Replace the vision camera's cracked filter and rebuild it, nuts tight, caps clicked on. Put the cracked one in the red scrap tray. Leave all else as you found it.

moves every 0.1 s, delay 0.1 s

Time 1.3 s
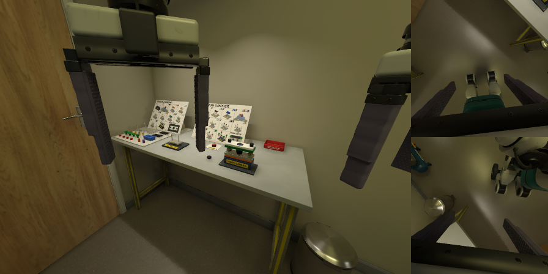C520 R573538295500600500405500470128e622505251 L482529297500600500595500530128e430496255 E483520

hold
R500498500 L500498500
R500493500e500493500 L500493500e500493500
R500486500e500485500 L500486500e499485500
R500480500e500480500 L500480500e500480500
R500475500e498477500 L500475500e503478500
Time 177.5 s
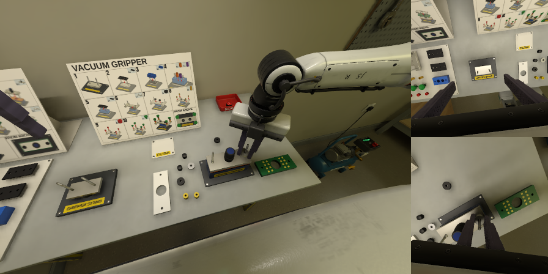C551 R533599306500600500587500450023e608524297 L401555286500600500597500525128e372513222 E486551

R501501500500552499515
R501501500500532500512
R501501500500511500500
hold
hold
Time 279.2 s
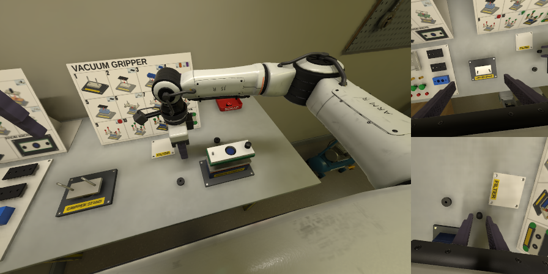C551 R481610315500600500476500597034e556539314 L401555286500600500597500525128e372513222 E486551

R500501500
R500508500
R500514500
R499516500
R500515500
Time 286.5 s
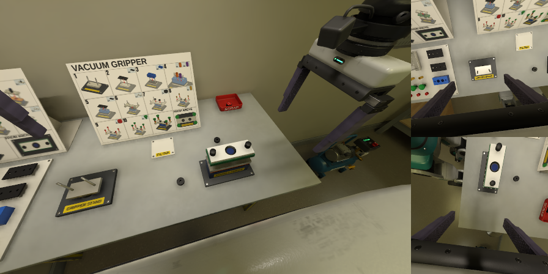C551 R560565305499600500476500597128e625528280 L401555286500600500597500525128e372513222 E486551

hold
hold
hold
hold
hold
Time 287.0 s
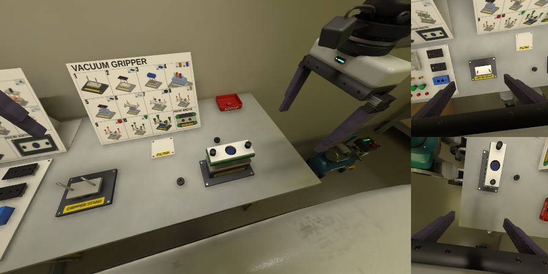C551 R561565305500600500476500597128e625528280 L401555286500600500597500525128e372513222 E486551

hold
hold
hold
hold
hold
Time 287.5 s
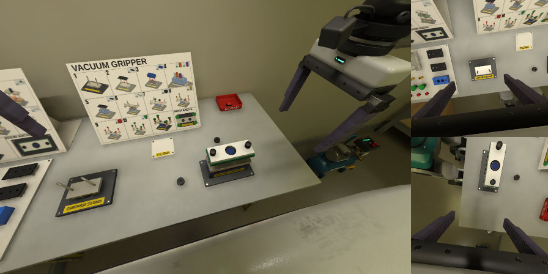C551 R561565305500600500476500597128e625528281 L401555286500600500597500525128e372513222 E486551

done
